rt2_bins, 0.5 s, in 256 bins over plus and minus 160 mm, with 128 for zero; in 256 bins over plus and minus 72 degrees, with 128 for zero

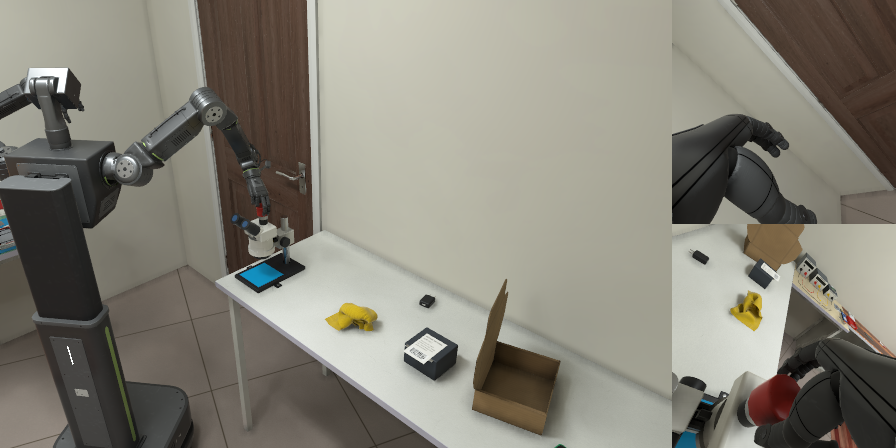R 301 -551 288, -1 2 -100, -81 -59 0, 51, tips 13 7 104, 20 71 105, 5 71 105, -9 35 49, -19 34 45. L 503 233 551, 33 -7 -94, -93 16 -34, 64, tips 12 -1 105, 20 -78 105, 5 -78 106, -8 -33 55, -18 -33 49. Base. Camera -1392 -1048 1156, 87 12 -47, 13 -99 0

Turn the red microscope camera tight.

0 129 128 128 127 127 228 92 128 129 128 128 128 128 129 128 128 128 128 130 129 128 130 128 128 128 128 128 128 51 128 128 128 128 128 128 128 128 128 128 128 128 128 128 128 128 128 128
